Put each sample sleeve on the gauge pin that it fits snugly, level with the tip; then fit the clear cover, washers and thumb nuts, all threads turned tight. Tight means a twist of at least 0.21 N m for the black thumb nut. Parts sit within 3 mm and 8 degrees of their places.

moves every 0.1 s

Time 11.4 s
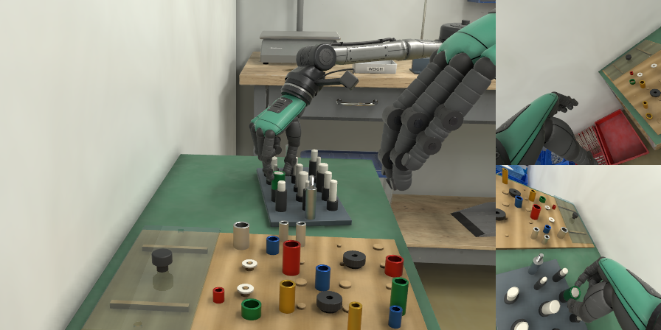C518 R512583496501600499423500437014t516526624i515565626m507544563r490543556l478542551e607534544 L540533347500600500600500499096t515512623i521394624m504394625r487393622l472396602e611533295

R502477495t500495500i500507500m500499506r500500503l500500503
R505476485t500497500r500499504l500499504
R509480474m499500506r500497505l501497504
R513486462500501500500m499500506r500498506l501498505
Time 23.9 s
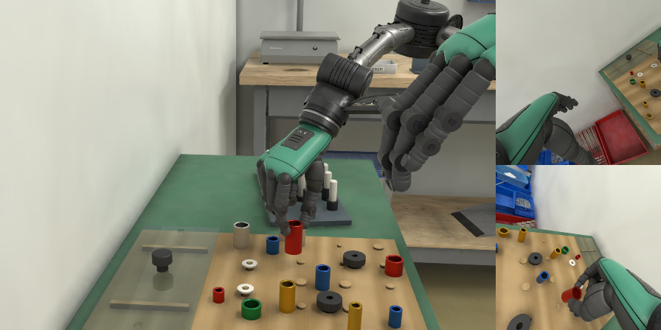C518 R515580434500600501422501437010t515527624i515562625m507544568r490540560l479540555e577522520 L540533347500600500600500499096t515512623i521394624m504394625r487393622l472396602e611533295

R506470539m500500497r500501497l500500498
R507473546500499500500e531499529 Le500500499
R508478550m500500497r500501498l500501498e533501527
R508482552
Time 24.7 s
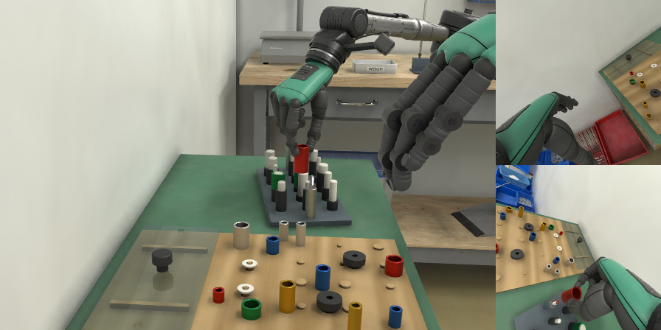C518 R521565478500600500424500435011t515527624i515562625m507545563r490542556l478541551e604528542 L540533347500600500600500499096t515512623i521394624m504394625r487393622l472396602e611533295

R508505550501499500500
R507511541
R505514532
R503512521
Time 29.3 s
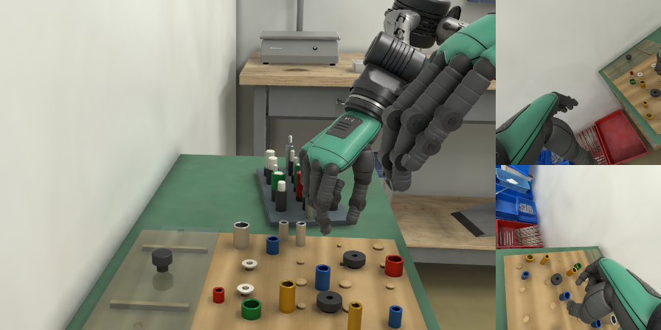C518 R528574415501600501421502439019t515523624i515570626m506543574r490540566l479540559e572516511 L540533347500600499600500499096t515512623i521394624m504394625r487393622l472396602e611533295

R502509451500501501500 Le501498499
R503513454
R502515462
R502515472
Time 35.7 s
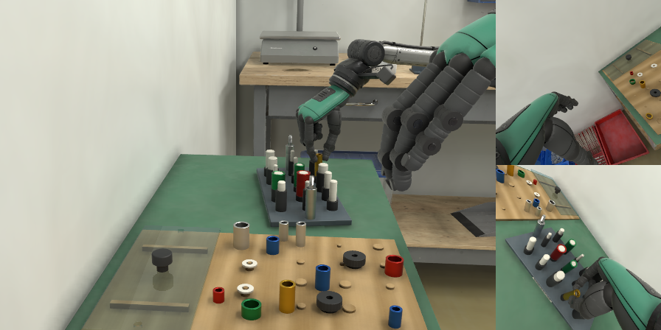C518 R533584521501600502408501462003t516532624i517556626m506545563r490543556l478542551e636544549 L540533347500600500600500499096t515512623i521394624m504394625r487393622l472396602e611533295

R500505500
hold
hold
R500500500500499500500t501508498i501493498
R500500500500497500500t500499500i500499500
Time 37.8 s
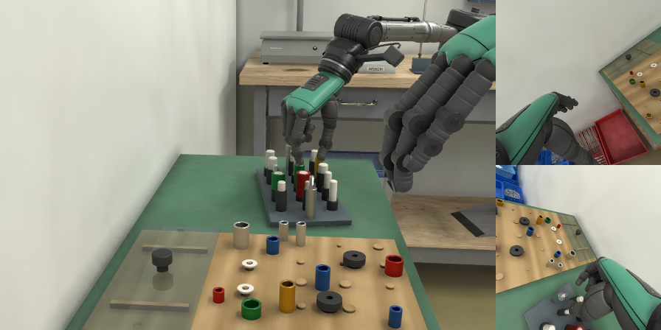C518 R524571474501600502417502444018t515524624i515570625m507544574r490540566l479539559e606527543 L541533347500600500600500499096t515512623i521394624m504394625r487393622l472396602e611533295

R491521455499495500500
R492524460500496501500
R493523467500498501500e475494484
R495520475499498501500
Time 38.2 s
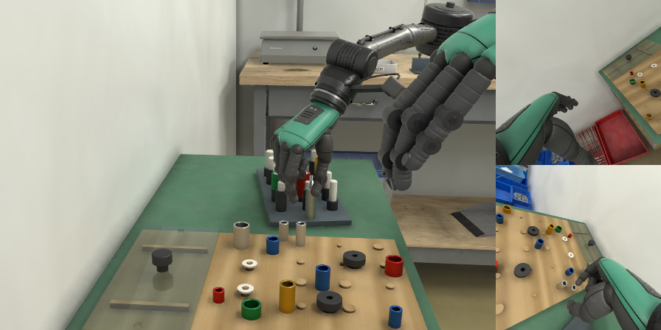C518 R520580456500600502421502439017t515524624i515570625m507544574r490540566l479539559e593524535 L540533347500600500600500499096t515512623i521394624m504394625r487393622l472396602e611533295

R497514484
R498509491
R499503496
R500501499500500500500
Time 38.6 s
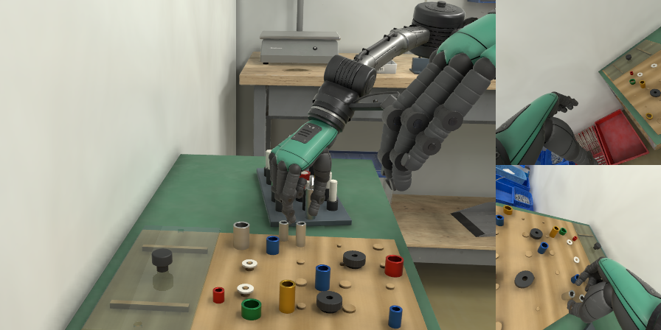C518 R519584451500600501421501438017t515524624i515570625m507544574r490540566l479539559e589524533 L540533347500600500600500499096t515512623i521394624m504394625r487393622l472396602e611533295

hold
hold
R500506501t500503500i500497500
R500512501t500505500i500495500
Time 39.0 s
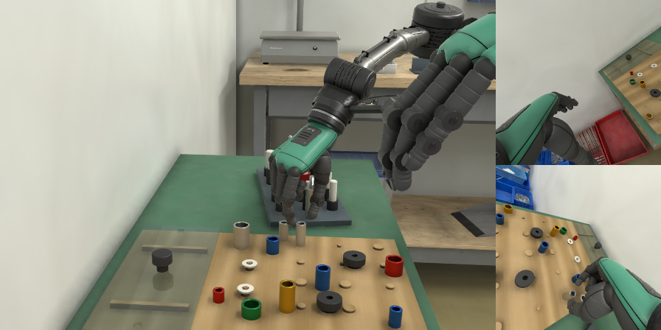C518 R519586451500600501421501438015t515525624i515568625m507544574r490540566l479539559e589524533 L540533347500600500600500499096t515512623i521394624m504394625r487393622l472396602e611533295

R500513500t500505500i500495500
R500509500t500505500i500495500
Rt500504500i500495500
R501501500t500504500i500495500
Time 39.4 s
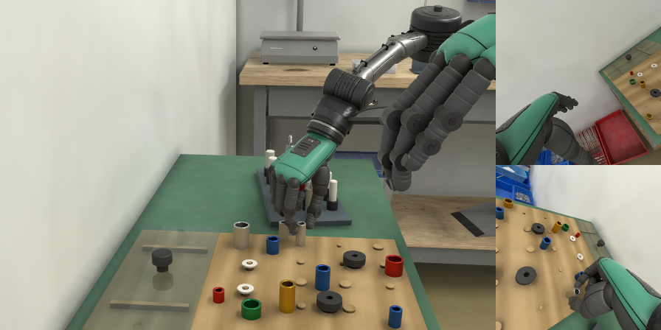C518 R519590451500600501421501438006t515531624i515562626m507544574r490540566l479539559e588526533 L540533347500600500600500499096t515512623i521394624m504394625r487393622l472396602e611533295

Rt500504500i501495500
Rt500505500i501494500
Rt500503499i501496499
Rt501508497i501491497m500500498r500500498l500500499
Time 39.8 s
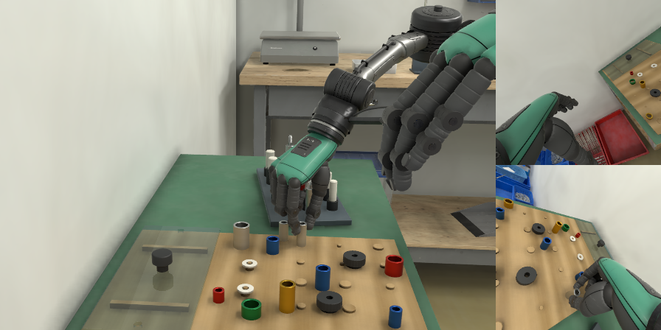C518 R519590451500600501421501438004t515533625i516559626m507544574r490540566l479539559e588526533 L540533347500600500600500499096t515512623i521394624m504394625r487393622l472396602e611533295

R500499500t501513495i502487494m500500497r500500497l501500497
R500497500t501514495i502486495m500500497
R500492501t501515495m500500497r500500497l501501497
R500485507m500500497r500500497
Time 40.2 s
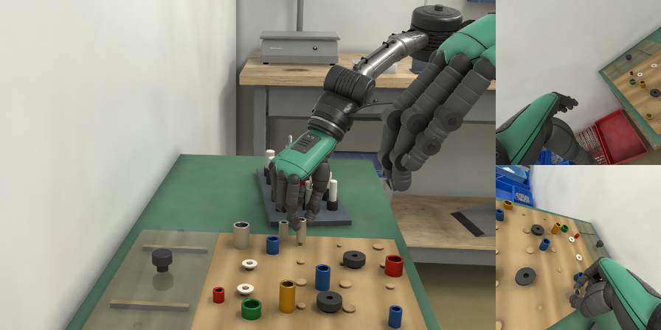C518 R519588451500600501421501438002t515534624i516559625m507544571r490540562l479540556e588526533 L540533347500600500600500499096t515512623i521394624m504394625r487393622l472396602e611533295

R501478513i502486495m500500497l500500498
R501471522t502514496m500500497r500500497l500500498
R501466529e522496512
R502469537m500500497r500501497l500501498e525499514
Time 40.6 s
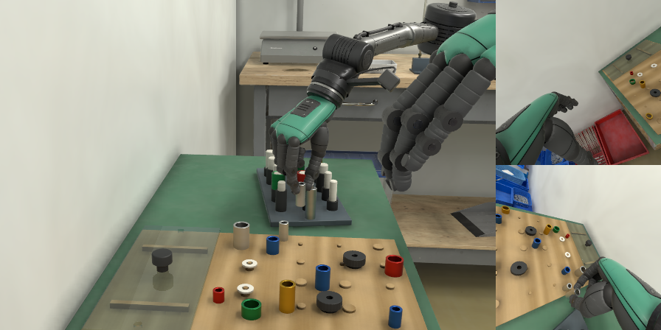C518 R519577460500600501421500438002t515534624i516559625m507544568r490540559l479540554e595525537 L540533347500600500600500499096t515512623i521394624m504394625r487393622l472396602e611533295

R503474541e526504514
R502481545m500500497l500501498e527507514
R502488548500499499500m500500497r499501499
R502494550
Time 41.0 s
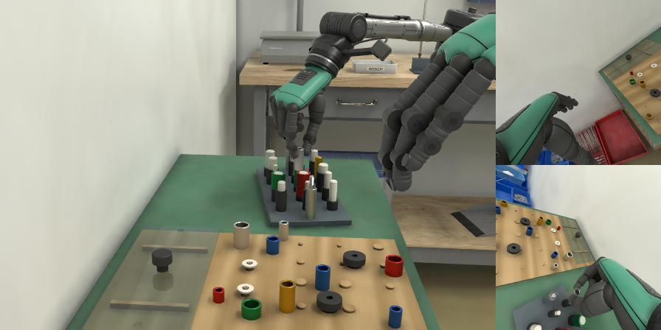C518 R520568481500600500422500437002t515534624i516559625m507544564r490541557l478541552e607528543 L540533347500600500600500499096t515512623i521394624m504394625r487393622l472396602e611533295

R503499550
R503502550m500501499r500501499l500501499
R503504550
R503506549
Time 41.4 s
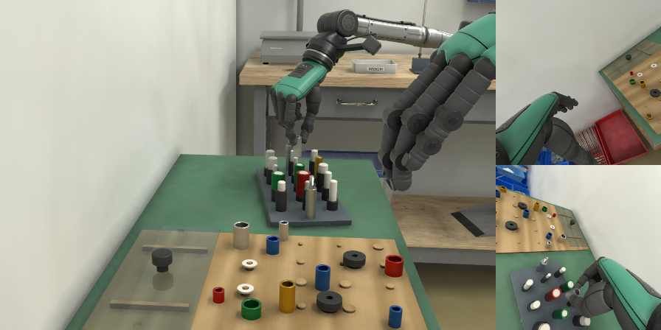C518 R521569500500600500422500437003t515534624i516559625m507545563r490542556l478542551e616533547 L540533347500600500600500499096t515512623i521394624m504394625r487393622l472396602e611533295

R503507546501499500500
R502509538
R502508529
R501507519
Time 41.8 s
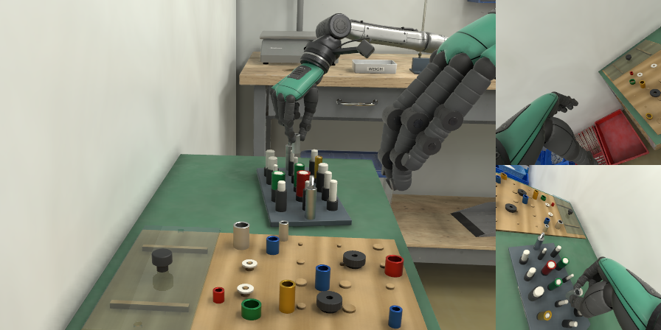C518 R522572518500600501423500436003t515534624i516559625m507545563r490542556l478542551e620536548 L540533347500600500600500499096t515512623i521394624m504394625r487393622l472396602e611533295

R501505511
R500503504
hold
hold
hold
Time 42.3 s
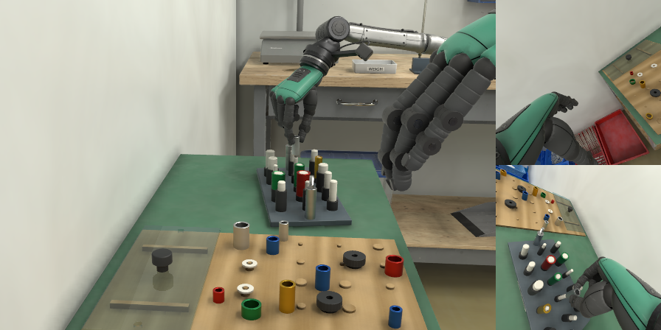C518 R522574520500600501423500436003t515534624i516559625m507545563r490542556l478542551e621536548 L540533347500600500600500499096t515512623i521394624m504394625r487393622l472396602e611533295

R501500500499500500500
R501502499
R501506500
R501509500
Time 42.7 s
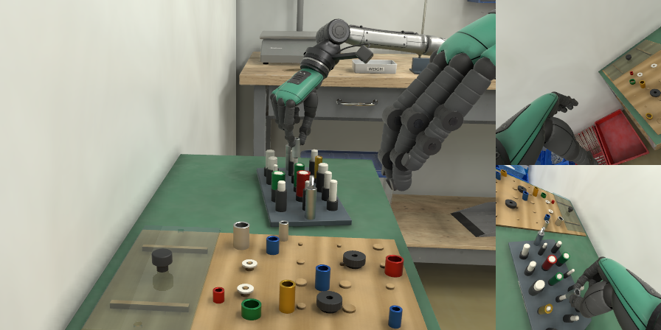C518 R522575520500600500423500436003t515534624i516559625m507545563r490542556l478542551e621537548 L540533347500600500600500499096t515512623i521394624m504394625r487393622l472396602e611533295

R501512500
R500514500
R500514500
R501514500
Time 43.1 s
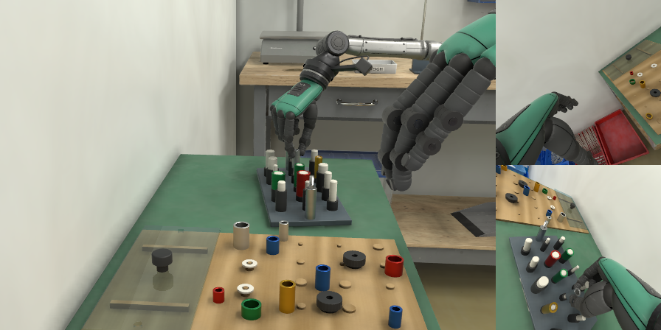C518 R522581520500600500423500436003t515534624i516559625m507545563r490542556l478542551e622538548 L540533347500600500600500499096t515512623i521394624m504394625r487393622l472396602e611533295

R501511500
R500508500
R500504500
hold
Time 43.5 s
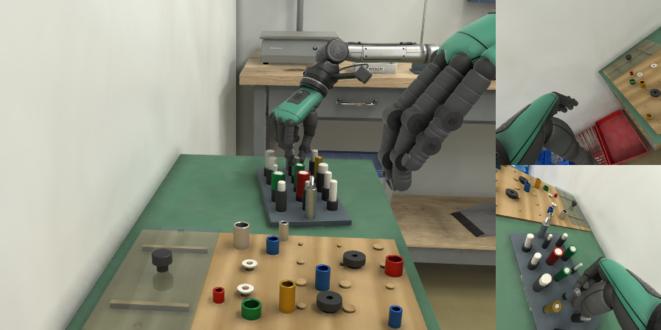C518 R522584520500600500423500436003t515534624i516559625m507545563r490542556l478542551e622538548 L540533347500600500600500499096t515512623i521394624m504394625r487393622l472396602e611533295

hold
R500499500500501500500t501507498i501493498
R500499500500503500500t500499500i500499500
R500499500500504500500i500501500
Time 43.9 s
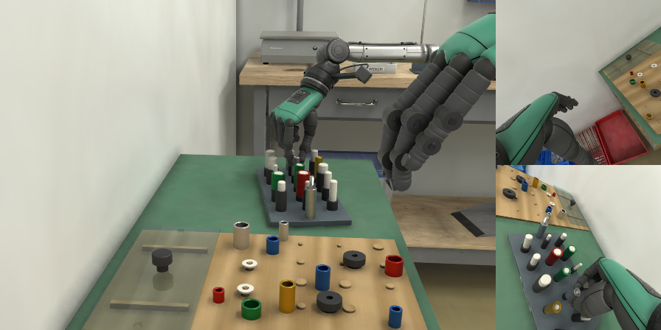C518 R522584520500600500421500439005t515533624i516560626m507545563r490542556l478542551e622538548 L540533347500600500600500499096t515512623i521394624m504394625r487393622l472396602e611533295

R501498500500503500500t500499500i500502500
R500496500t500499500i500502500
R500494499t500498500i499502500
R499487497t500492500i499508500m500499504r500500503l500498503
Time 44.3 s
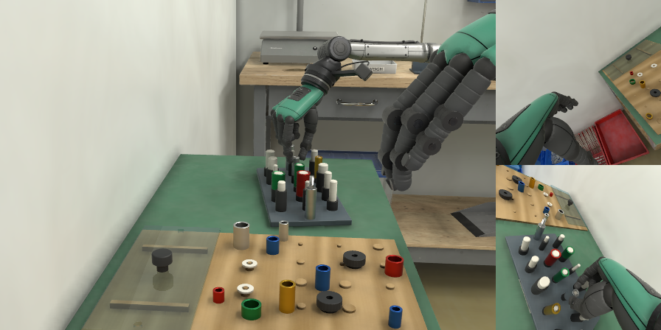C518 R522582519500600500420500440008t515531624i515562626m507545563r490542556l478542551e623538548 L540533347500600500600500499096t515512623i521394624m504394625r487393622l472396602e611533295

R498481493t500488500i500513500r500499504l500499503
R492482481500501500500m499499508r500497505l501498506
R487487467m499500505r500499505l500499504e483489498
R483493457500501500500m500500506r500500504l500500503e477486496
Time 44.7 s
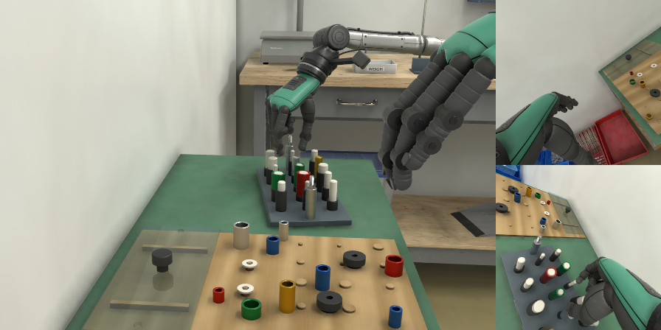C518 R518576509500600500419500441024t515520624i515575626m506544570r490540562l478540557e618536548 L540532347500600500600500499096t515512623i521394624m504394625r487393622l472396602e611533295

R482498452m500500504r500501503l500500502e473486494
R482503450500501500500r500500502e470488491
R481503449500501501500r500500502e468487488
R481504450500501501500l501500501e467486485
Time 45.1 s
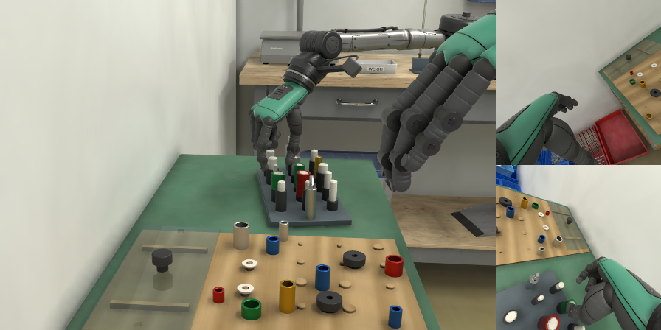C518 R510577488500600500418500442025t515519624i515575626m506544574r490540565l478540558e605530543 L540533347500600500600500499096t515512623i521394624m504394625r487393622l472396602e611533295

R482505451500502500500r500500501
R482506451
R481506450500501501500l500499501
R481507452500501501500e467490474
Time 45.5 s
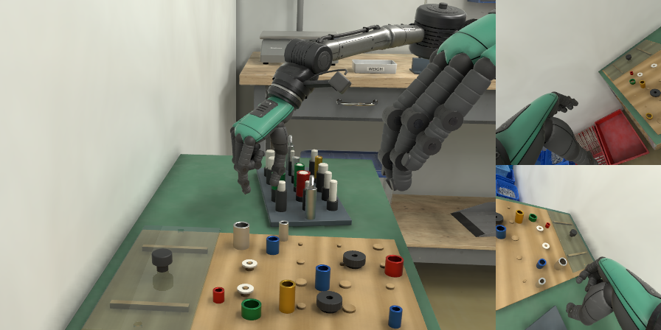C518 R502580466501600501417501444025t515519624i515575626m506544574r490540566l479539559e590525534 L540533347500600500600500499096t515512623i521394624m504394625r487393622l472396602e611533295

R483508455500501501500e469491472
R486508462e474493474
R489508470e479498478
R492507481
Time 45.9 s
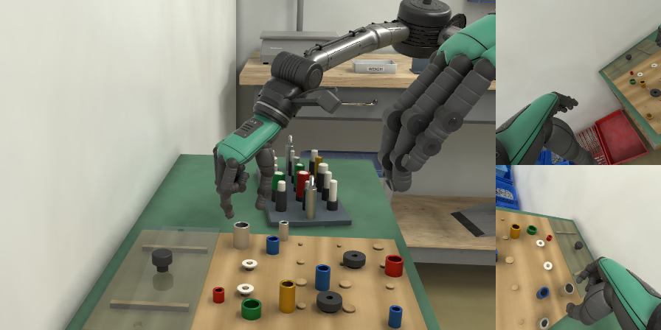C518 R497583452500600501417501445025t515519624i515575626m506544574r490540566l479539560e579522522 L540533347500600500600500499096t515512623i521394624m504394625r487393622l472396602e611533295

R496506489500501500500
hold
R500500499
hold
hold
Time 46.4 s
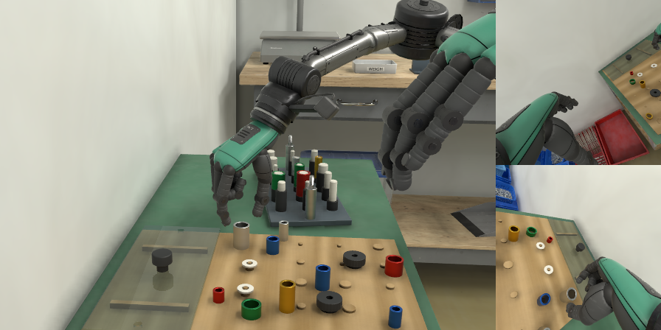C518 R496584449501600501416501446025t515519624i515575626m506544574r490540566l479539560e577522520 L540533347500600500600500499096t515512623i521394624m504394625r487393622l472396602e611533295

R500506500t500505500i500493499
R500512500
R500513500
R500509500t500504500i500496500
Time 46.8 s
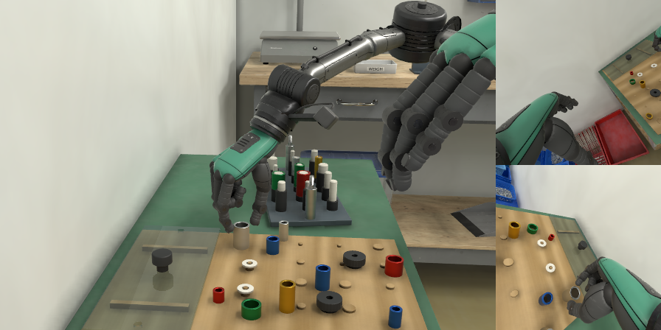C518 R496588449501600501416501445017t515524624i516569625m506544574r490540566l479539560e576524520 L540533347500600500600500499096t515512623i521394624m504394625r487393622l472396602e611533295

R501504500t500504500
R501501500t500504500i500497500
Rt500504500i500496500
Rt500504500
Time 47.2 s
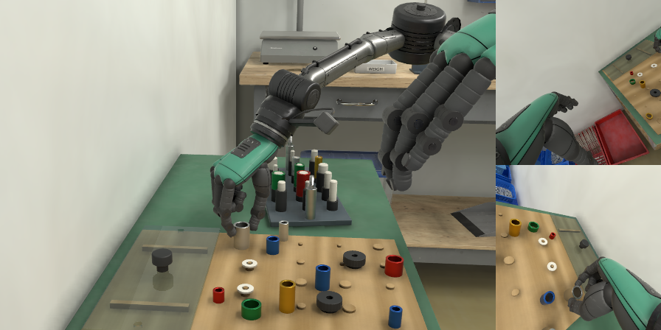C518 R496590449500600501416501445012t515528625i516566625m506544574r490540566l479539560e576524520 L540533347500600500600500499096t515512623i521394624m504394625r487393622l472396602e611533295

Rt500501500i499500500
Rt500506498i500495498m500500499r500500499l500500499
R500499500t501511497i502489497m500500497r500500497l501500497
R500497500t501514496i502486496
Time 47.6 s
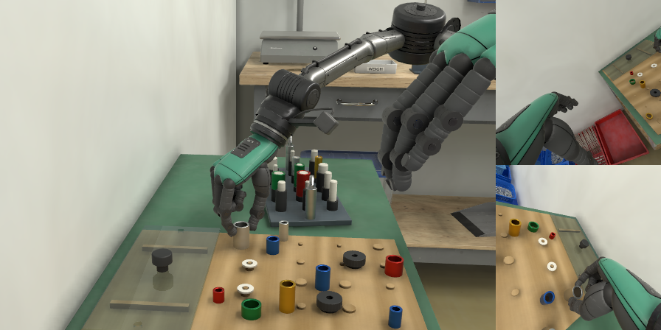C518 R496589449501600501416501446010t515530624i516565625m506544572r490540564l479539558e576524520 L540533347500600500600500499096t515512623i521394624m504394625r487393622l472396602e611533295

R500493502i502487496m500500497r500500497l501501497
R502490512t501514496m500500497r500500497l501501497
R505487524m500500497
R507486538m500500497r500500497l500500498e522500523
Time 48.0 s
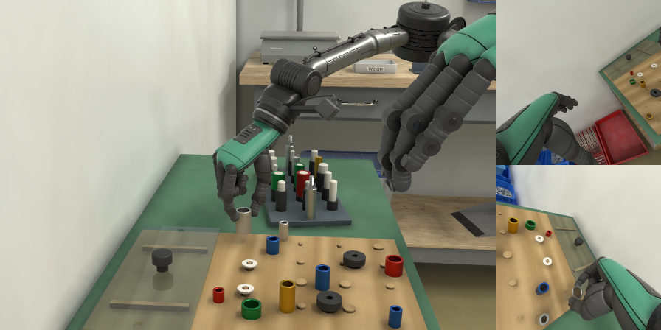C518 R497585456500600501416501445009t515530624i516564625m506544568r490540561l479540555e579524524 L540533347500600500600500499096t515512623i521394624m504394625r487393622l472396602e611533295

R509485547499501500500e526500525
R510485551m500500497r500501497l500500498
R510485552500501500500
R510487552m500500497r500501498l500501498
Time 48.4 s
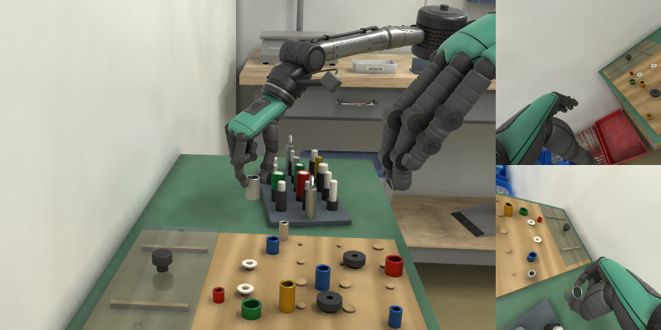C518 R501579478500600500415500447009t515530624i516564625m506544565r490541558l479540552e591526535 L540533347500600500600500499096t515512623i521394624m504394625r487393622l472396602e611533295

R509486551501501500500
R509486552m500501498r499501499e525505515
R509486552500501499500e524504513
R509488552500501499500r499501499l500501499e521504510
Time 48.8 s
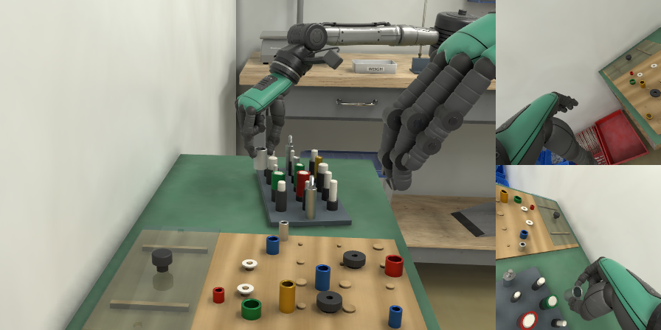C518 R505573500500600500415500448010t515530624i516564625m506545563r490542557l478541551e602528542 L540533347500600500600500499096t515512623i521394624m504394625r487393622l472396602e611533295

R509489552500501500500e519506508
R509492552500501500500e518506508
R510497550501501499500e514506505
R508502542501501499500e511504504
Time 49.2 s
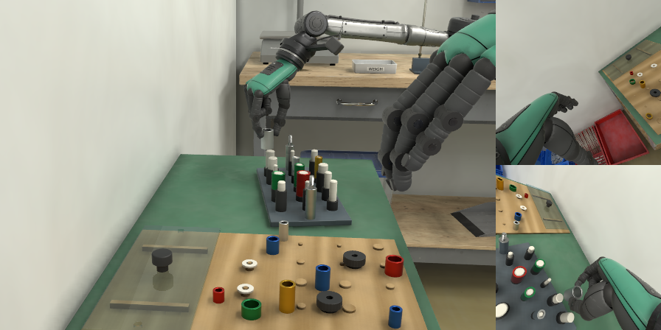C518 R508571522500600500414500449010t515530624i516564625m506545563r490542556l478542551e610531545 L540533347500600500600500499096t515512623i521394624m504394625r487393622l472396602e611533295

R506506533
R504507522
R502506512
R501504505
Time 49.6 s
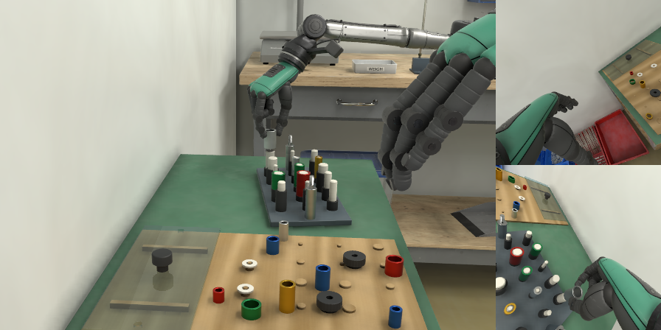C518 R510573531500600500414500449010t515530624i516564625m506545563r490542556l478542551e612533546 L540533347500600500600500499096t515512623i521394624m504394625r487393622l472396602e612533295

hold
hold
hold
R500500499
R500502499
